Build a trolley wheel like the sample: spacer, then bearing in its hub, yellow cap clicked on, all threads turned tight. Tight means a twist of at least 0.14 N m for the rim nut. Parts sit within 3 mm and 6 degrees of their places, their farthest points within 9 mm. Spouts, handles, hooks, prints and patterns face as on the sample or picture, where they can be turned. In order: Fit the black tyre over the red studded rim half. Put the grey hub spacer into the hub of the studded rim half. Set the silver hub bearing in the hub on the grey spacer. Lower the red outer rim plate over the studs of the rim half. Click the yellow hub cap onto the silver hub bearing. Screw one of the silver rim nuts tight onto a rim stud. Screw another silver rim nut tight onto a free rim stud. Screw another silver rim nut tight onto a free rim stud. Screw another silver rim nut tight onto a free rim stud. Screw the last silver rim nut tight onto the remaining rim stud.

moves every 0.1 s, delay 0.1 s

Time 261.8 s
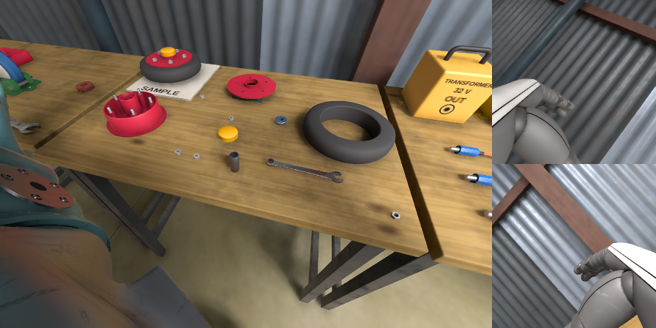C548 R560480288424497565564483575096t515488623i521606624m504606625e613547213 L462480358572497569568526431096t515512623i521394624m504394625e396540322 E541548

hold
R499498500 L500498500
R499493499e497496502 L499493499e499494499
R498487498e494491502 L498487498e497487497
R498480497e492486500 L497481497e495480495
R499476498e491482499 L499477498e494474492
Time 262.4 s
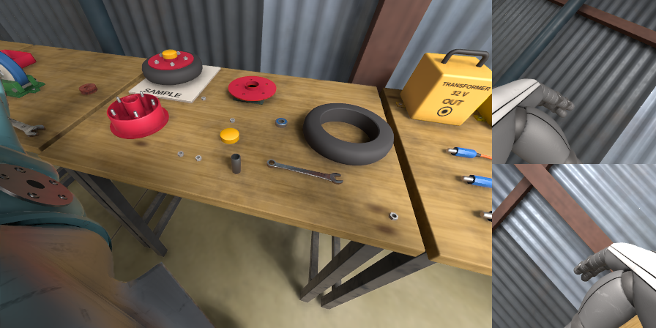C548 R560480288424497565564483575096t515488623i521606624m504606625e613548215 L463479359572497569568526431096t515512623i521394624m504394625e397541323 E541548

R500472499501500499500e491478500 L500472499501500499500e492468490
R500474500e492478500 L500473499e492468490
R500477500500500500500e493480499 L500477500500500500500e493471491
R500479500e493481498 L500478500e493473492
R500480500e493482497 L499480500e494474492
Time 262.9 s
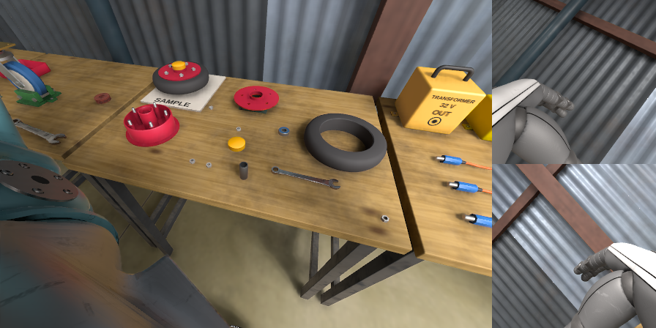C548 R564478292424497565564482575096t515488623i521606624m504606625e613549219 L467478363572496569568526431096t515512623i521394624m504394625e397537323 E541548

R500481500e493482497 L500481500e494476493
R500480501e493482497 L500479500e494474492
R500478501e493480497 L500479501e493471491
R500478500e493479497 L500478500e493470491
R500479500e493480497 L500479500e494471491
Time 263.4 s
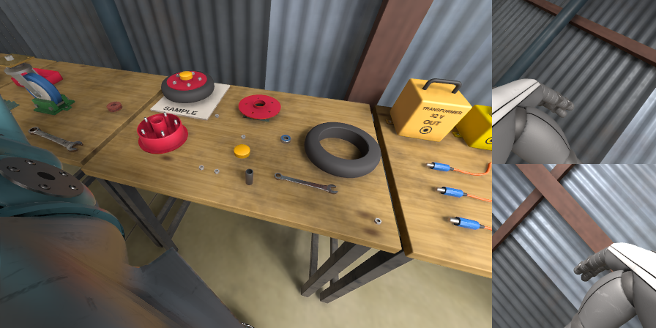C548 R568479297424497565564482575096t515488623i521606624m504606625e613551222 L470478367572496569568526431096t515512623i521394624m504394625e397534323 E541548

R501478501e493480498 L501478501e494469491
R501478501e493479498 L501477501e494468491
R501479500e493480498 L501479501e494469491
R501479500e493481498 L501480500e495471492
R501480502e493480499 L501480501e495470492
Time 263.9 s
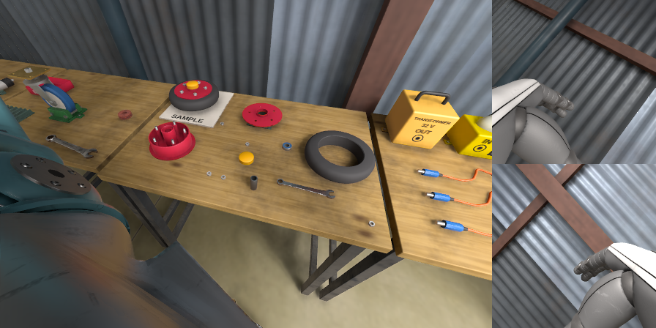C548 R572480301424497565564482575096t515488623i521606624m504606625e613552225 L474479372572496569568526431096t515512623i521394624m504394625e397530322 E541548

R501481502e493482499 L501481501e496473494
R501487502499500501500e494486498 L501486501499500501500e497479497
R501492501e495493500 L501492501
R501498501 L501498502
R501500501
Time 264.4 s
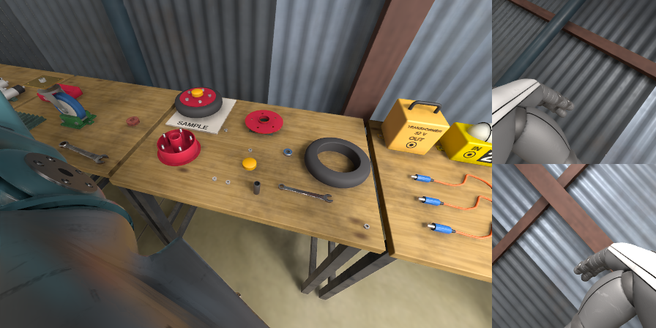C548 R574482304424497565564483575096t515488623i521606624m504606625e612554227 L477481375572497569568526431096t515512623i521394624m504394625e398528323 E541548

hold
hold
hold
hold
B501504503
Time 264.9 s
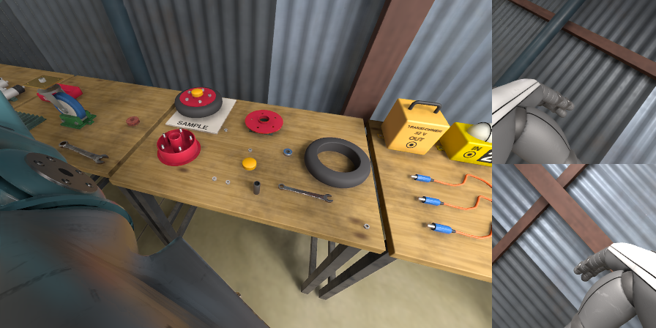C548 R575482305424497565564483575096t515488623i521606624m504606625e612554227 L477481375572497569568526431096t515512623i521394624m504394625e398527322 E541548

B504512508
B507522515
B509532522
B511541529
B514549534
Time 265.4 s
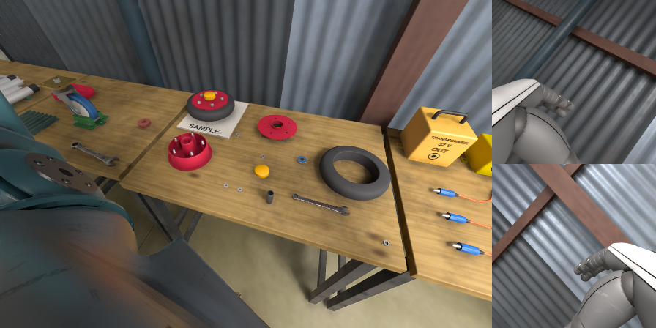C548 R574482305424497565564483575096t515488623i521606624m504606625e613554224 L477481375572497570568526431096t515512623i521394624m504394625e400527321 E541548

B515555538
B516560541
B517563543
B517565544
B517565544
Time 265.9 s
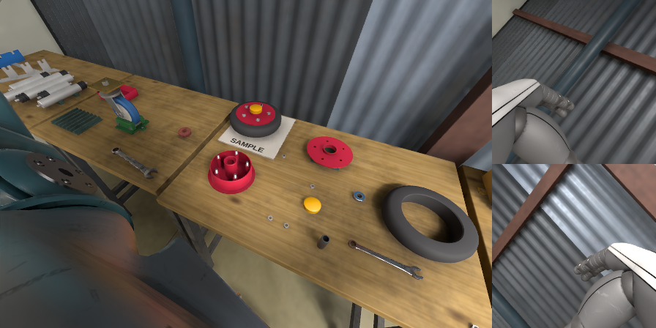C548 R574482305424497565564483575096t515488623i521606624m504606625e614554222 L477481375572497569568526431096t515512623i521394624m504394625e402527321 E541548

B517563543
B516560542
B515555538
B513549534
B511541528
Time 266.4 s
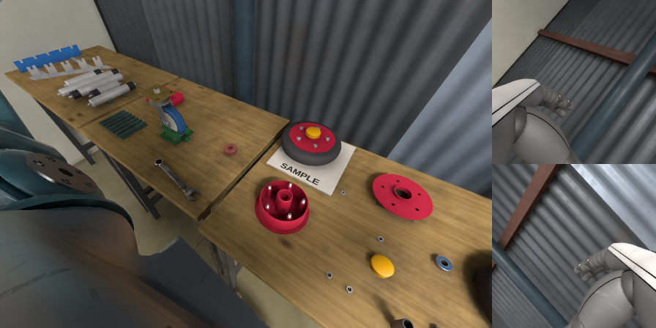C548 R574482305424497565564483575096t515488623i521606624m504606625e614554223 L477481375572497569568526431096t515512623i521394624m504394625e401527321 E541548

B509532523
B507523516
B504513509
hold
hold
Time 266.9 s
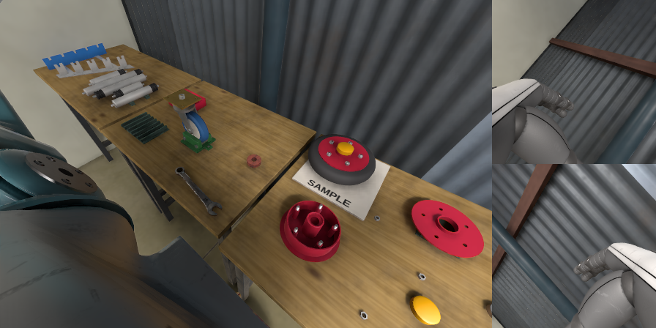C548 R574482305424497565564483575096t515488623i521606624m504606625e612554226 L477482375572497569568526431096t515512623i521394624m504394625e399527322 E541548

hold
hold
hold
hold
hold
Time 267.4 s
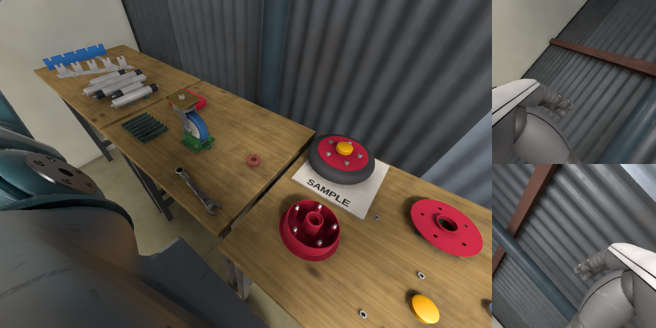C548 R574482305424497565564483575096t515488623i521606624m504606625e612554227 L477481375572497569568526431096t515512623i521394624m504394625e398527322 E541548

hold
hold
E495500
E478502
E449505
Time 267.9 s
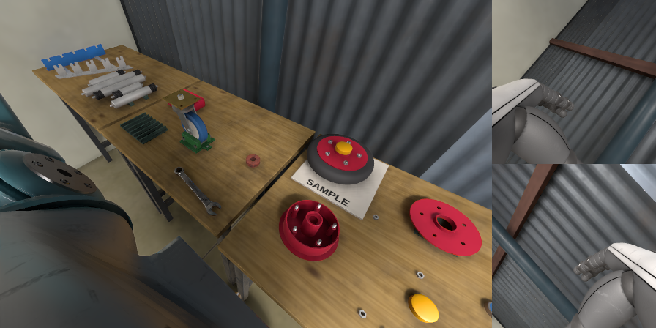C548 R574482305423497564563483576096t515488623i521606624m504606625e612554228 L475481375571497570568526432096t515512623i521394624m504394625e397527321 E540548

E415508
E385510
E365511
E356512
E358512
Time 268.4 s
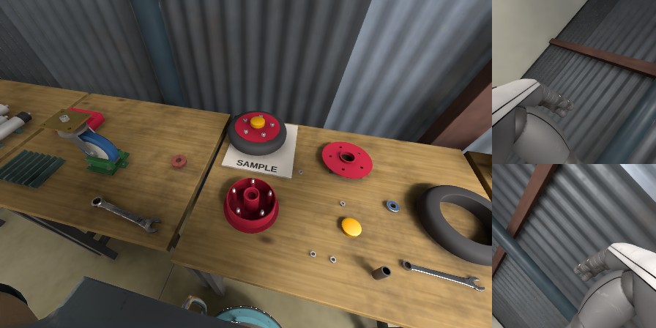C551 R528481333401497516517483597096t515488623i521606624m504606625e600553286 L408481344526497597593526475096t515512623i521394624m504394625e367527258 E510551

E373511
E399509
E434506
hold
hold
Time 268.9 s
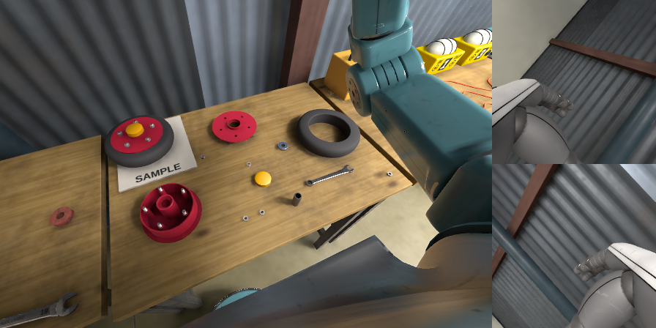C554 R469481333409497460461483590096t515488623i521606624m504606625e555552333 L363480276469497595592526531096t515512623i521394624m504394625e376526182 E477554

hold
hold
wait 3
R500501501
R500503502502502499500
R500507506504504497500e509498500
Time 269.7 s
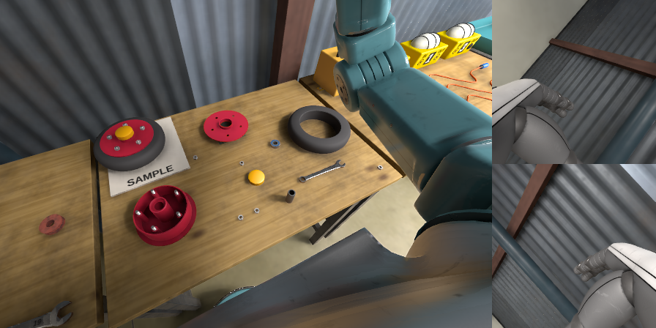C554 R466481333410497457458483589096t515488623i521606624m504606625e552552335 L362480272466497594591526533096t515512623i521394624m504394625e378526179 E475554

R500513510506506495500e516497501
R501519515509508494500e522496500
R503525520511511492500e528496499
R506530524513513489500e533494497
R510536528515514487500e538493495
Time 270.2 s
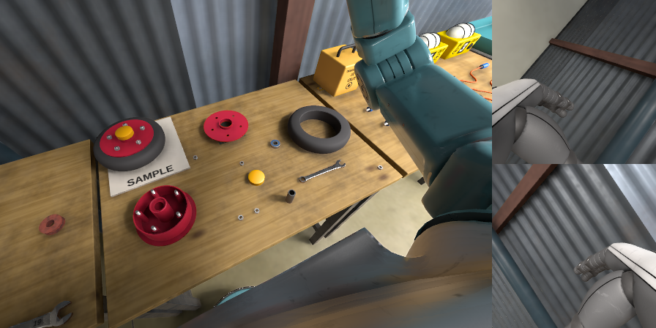C554 R467491340405513472469473591096t515488623i521606624m504606625e561551335 L362480272466497594591526533096t515512623i521394624m504394625e378526179 E475554

R515542533517515485500e542492492
R522548537517515483500e545492489
R530553539517515481500e548491484
R538557539516515479500e551489479
R547560538515514477500e549490475
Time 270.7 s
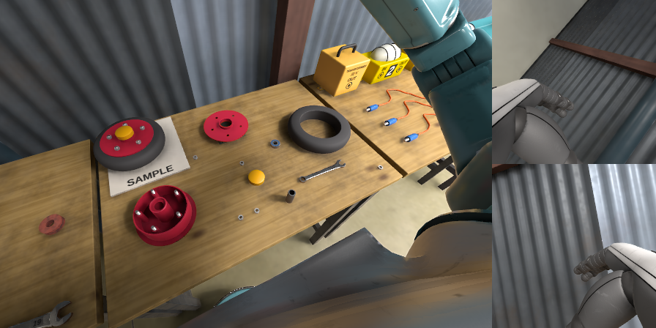C554 R478516360410544505482453587096t515488623i521606624m504606625e583548329 L362480272466497594591526533096t515512623i521394624m504394625e378526179 E475554

R557563535513513476500e548490470
R564564530511512476500e548491465
R570563523510511477500e544491461
R574562516507510477500e542492457
R576559508504509478500
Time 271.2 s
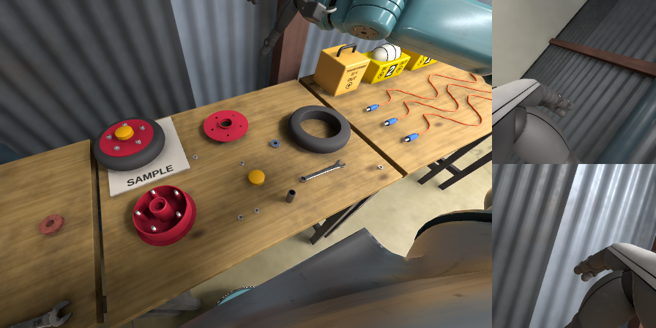C554 R511549376440572535479443580096t515488623i521606624m504606625e609543313 L362480272466497594591526533096t515512623i521394624m504394625e378526179 E475554

R575556499502508480500
R570552491501507482500e527494455
R565547486499506484500e522495457
R558542482498505486500e517498459
R550535480497504489500e514498461
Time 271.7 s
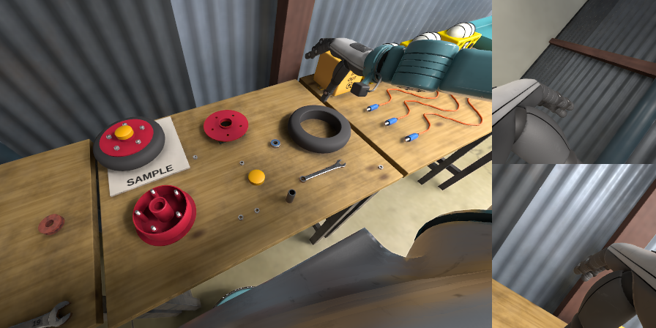C554 R549577374471585543471449581096t515488623i521606624m504606625e625539289 L362479272466497594591526533096t515512623i521394624m504394625e378526178 E475554

R542531479497503491500e510498466
R533525481497503493500e507497472
R524519484498502495500e504499479
R516514488498501496500e503500485
R509507494
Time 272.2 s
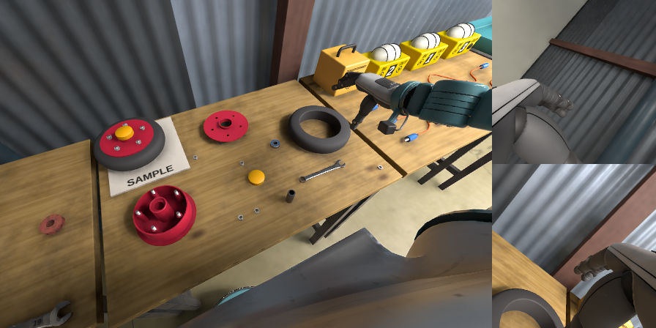C554 R567591364484590541469456585096t515488623i521606624m504606625e629539272 L362480272466497594591526533096t515512623i521394624m504394625e378526179 E475554

R503502498
hold
R500500500
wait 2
R500507500t500506501i500494501m500494500
R500517500t500511501i500489501m500488500
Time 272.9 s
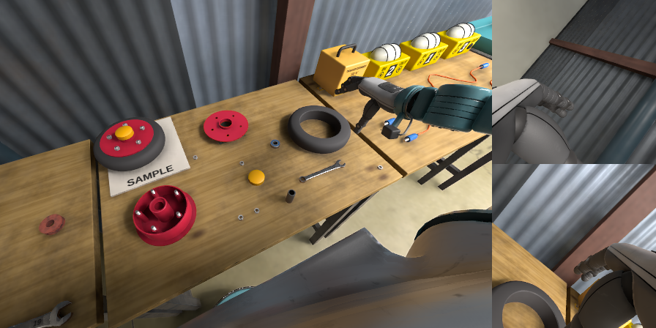C554 R569592363485591540469458585096t515488623i521606624m504606625e630539270 L362480272466497594591526533096t515512623i521394624m504394625e378526179 E475554

R500525500t500511501i500488501m500488500
R500530500t500512500i500488500m500488500
R500531500t500507501i500496501m500498500
R500531500t501528499i499483500m500491500
R500529500t500503500i500498500m500496500
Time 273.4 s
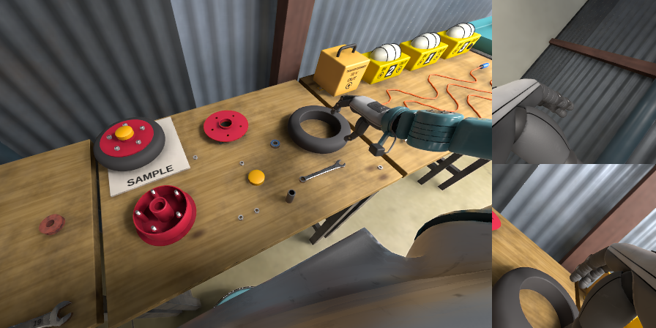C554 R569606363485590540469457585072t515504625i521590626m504592625e629545273 L362480272466497594591526533096t515512623i521394624m504394625e378526179 E475554

R500526500t500499499i500500499m500495500
R500518500i501505499m500499500
R500509500
hold
hold
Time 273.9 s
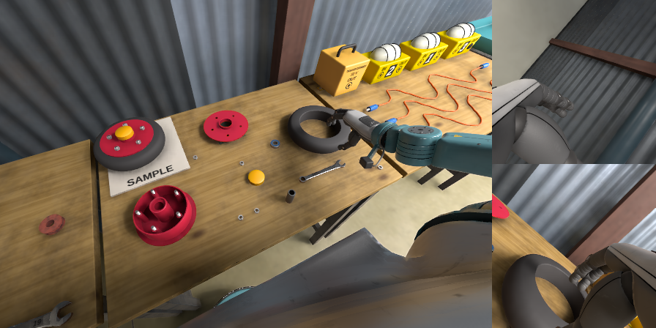C554 R569616363485590540469457585065t515507624i521587625m504587625e628550275 L362480272466497594591526533096t515512623i521394624m504394625e378526179 E475554

R500501500
R504509502e499497506
R508518505e498503507
R509524505e497504510
R506524504500501500500t500504500i500497500m500497500e495496520
R502520501t500506500i500494500m500495500e494490524
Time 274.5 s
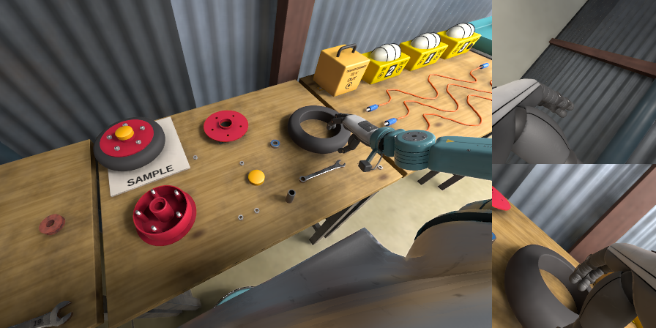C554 R572622364485591540469458585065t515507624i521587625m504587625e627551278 L362480272466497594591526533096t515512623i521394624m504394625e378526179 E475554

R500514500t500506500m500495500e495492519
R500506500500500500500t500505500i500495500m500495500e497496510
R500502500t500505500i500495500m500495500
Ri500495500m500495500
Rt500504500i500495500m500495500
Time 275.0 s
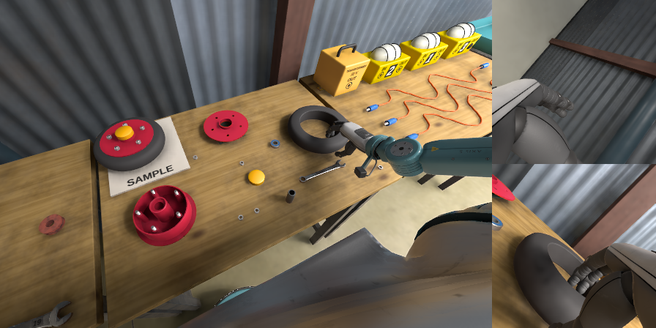C554 R572628365485591540469458585051t515514624i521579625m504580625e625548286 L362480272466497594591526533096t515512623i521394624m504394625e378526179 E475554

Rt500504500i500495500m500495500
Rt500504500i500501500m500495500
Rt500504500m500500499
Rt500504500m500501499
hold
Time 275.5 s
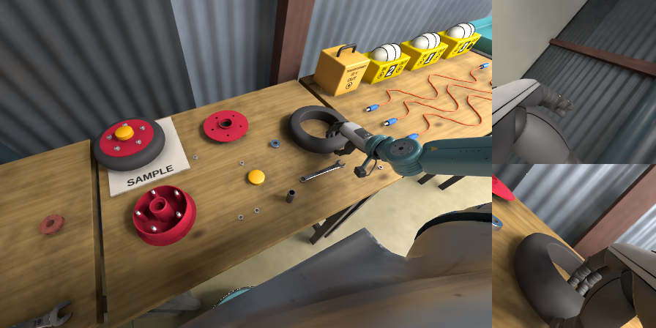C554 R572628365486591540469458585042t516520624i521578625m504576625e625548286 L362480272466497594591526533096t515512623i521394624m504394625e378526179 E475554

Rt500509498i499493499m500495499
Rt502531490i499478495m500486497
Rt506549476i499465488m500479493
Rt507553471i499462485m501477492
Rt507553470i499461484m501476491
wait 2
